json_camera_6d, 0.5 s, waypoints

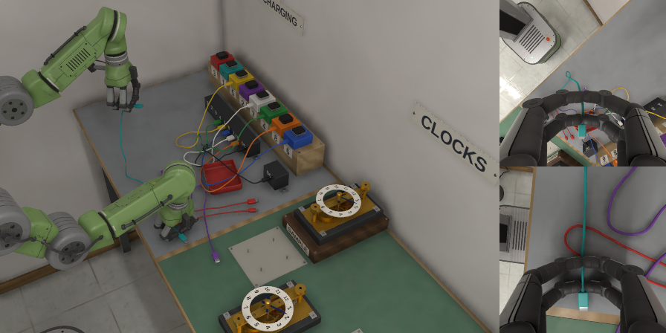R -210 178 1528, -15 58 80, 78 -43 46, 0, tips 18 -5 133, 18 6 134, -18 9 130, -18 -10 130. L -348 -168 1532, 1 74 68, 22 -66 72, 0, tips 19 5 130, 18 -4 130, -18 -7 130, -18 7 130. Base. Camera 1966, -1 -74 -68
{"right": {"position": [-0.210, 0.178, 1.528], "rotation": [-0.608, -0.689, 0.393, 0.780, -0.428, 0.457], "gripper": 0.000, "thumb": [0.018, -0.005, 0.133], "index": [0.018, 0.006, 0.134], "middle": [-0.018, 0.009, 0.130], "ring": [-0.018, -0.010, 0.130]}, "left": {"position": [-0.348, -0.168, 1.532], "rotation": [-0.976, -0.143, 0.165, 0.218, -0.662, 0.717], "gripper": 0.000, "thumb": [0.019, 0.005, 0.130], "index": [0.018, -0.004, 0.130], "middle": [-0.018, -0.007, 0.130], "ring": [-0.018, 0.007, 0.130]}, "base": [0.000, 0.000, 0.000]}

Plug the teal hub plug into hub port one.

{"right": {"position": [-0.215, 0.153, 1.507], "rotation": [-0.622, -0.679, 0.389, 0.768, -0.436, 0.468], "gripper": 0.000, "thumb": [0.019, 0.018, 0.111], "index": [0.018, -0.029, 0.098], "middle": [-0.018, -0.022, 0.104], "ring": [-0.018, 0.021, 0.104]}, "left": {"position": [-0.347, -0.172, 1.532], "rotation": [-0.978, -0.136, 0.156, 0.207, -0.666, 0.717], "gripper": 0.000, "thumb": [0.019, -0.017, 0.111], "index": [0.018, 0.028, 0.098], "middle": [-0.018, 0.026, 0.099], "ring": [-0.018, -0.026, 0.099]}, "base": [0.000, 0.000, 0.000]}
